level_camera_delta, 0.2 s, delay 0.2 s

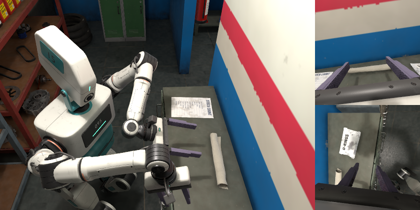R 65 801 368, 25 97 1, -97 25 -2, 61. L 147 779 603, 96 27 1, 2 -1 -100, 128. Base. Camera 914, 0 70 72, 100 0 0

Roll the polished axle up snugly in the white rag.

done
